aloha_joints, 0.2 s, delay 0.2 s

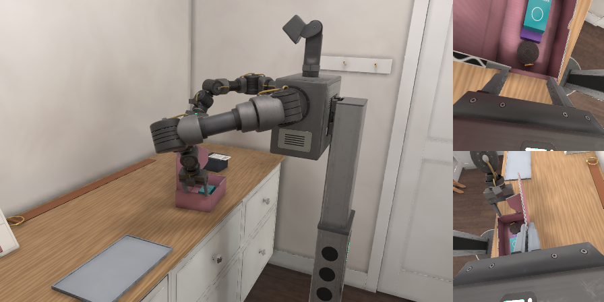R joints 89 27 -91 88 -48 22 58, 572 -23 290, -5 72 -69, 98 15 9, 2. L joints 75 37 -103 111 -47 -13 74, 453 126 91, 7 -43 -90, -99 -16 0, 79. Torso joints 874. Base. Camera -241 1420 708, 38 -88 -28, -91 -41 4
[1.301, 0.645, -1.795, 1.929, -0.825, -0.235, 1.295, 0.72, 1.548, 0.470, -1.592, 1.537, -0.830, 0.387, 1.016, 0.02, 0.874, 0.000, 0.000, 0.000]

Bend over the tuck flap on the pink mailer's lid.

[1.292, 0.637, -1.800, 1.915, -0.820, -0.239, 1.280, 0.73, 1.479, 0.582, -1.570, 1.798, -0.687, 0.077, 0.903, 0.00, 0.873, 0.000, 0.000, 0.000]
